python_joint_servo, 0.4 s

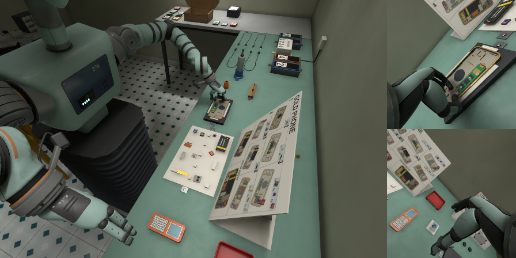R joints 144 108 -124 130 -119 73 -149, 437 -324 268, 0 0 -100, 100 0 0, 81, tips 13 -10 103, 18 89 104, 3 90 105. L joints 14 83 -26 118 59 -56 66, 449 379 17, 0 0 -100, -100 0 0, 8, tips 15 -24 91, 15 -51 92, 6 -37 53. Torso joints 218. Base. Camera 627 -355 629, -27 62 -74, 93 38 -2
right.servo_j([2.509, 1.884, -2.157, 2.276, -2.073, 1.273, -2.596])
right.gripper.move(0.081)
right.move_thumb(0.013, -0.010, 0.103)
right.move_index(0.018, 0.089, 0.104)
right.move_middle(0.003, 0.090, 0.105)
left.servo_j([0.249, 1.441, -0.453, 2.062, 1.026, -0.971, 1.148])
left.gripper.move(0.008)
left.move_thumb(0.015, -0.024, 0.091)
left.move_index(0.015, -0.051, 0.092)
left.move_middle(0.006, -0.037, 0.053)
torso.move(0.218)
base.move(0.000, 0.000, 0.000)

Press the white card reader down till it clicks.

left.gripper.move(0.013)
left.move_thumb(0.015, -0.021, 0.091)
left.move_index(0.015, -0.057, 0.092)
left.move_middle(0.006, -0.036, 0.059)
